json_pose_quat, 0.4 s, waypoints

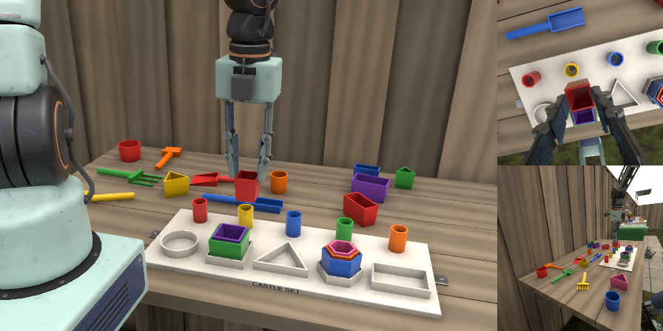R 350 -171 911, 1 1 -100, 2 -100 -1, 37. Base. Camera -315 -345 1202, 89 23 -39, 26 -97 1
{"arm": {"position": [0.350, -0.171, 0.911], "rotation": [0.004, -1.000, -0.009, -0.005], "gripper": 0.037}, "base": [0.000, 0.000, 0.000]}

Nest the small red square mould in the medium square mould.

{"arm": {"position": [0.282, -0.157, 0.898], "rotation": [0.003, -1.000, 0.000, 0.001], "gripper": 0.031}}
